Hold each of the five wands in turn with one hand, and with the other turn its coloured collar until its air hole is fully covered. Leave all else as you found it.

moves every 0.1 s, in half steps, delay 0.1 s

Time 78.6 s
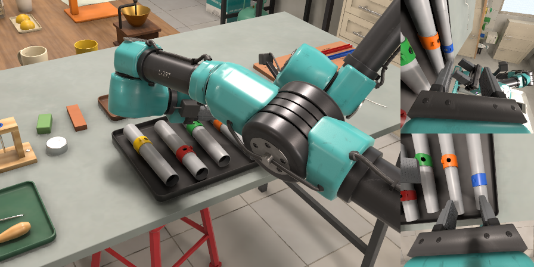C535 R537635455474586543585500552047 L516622462591523534524403501056

R471500483501500503500
R483500490
R492498494
hold
R500500500
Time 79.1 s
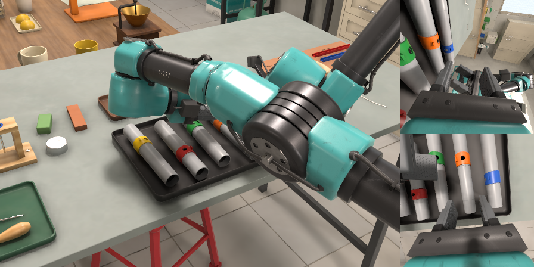C535 R531635451473586544585500552047 L516622462591523534524403501056

hold
R500502500
R500512500
R499526502502502501500
R499540502
R500546500
R500542500
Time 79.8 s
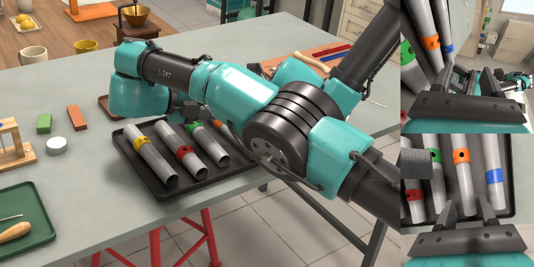C535 R531640451473585544586500552047 L516622462591523534524403501056

R500532500500500500460
R500518500500500500460
R500508500500500500460
R500504500500498500467
hold
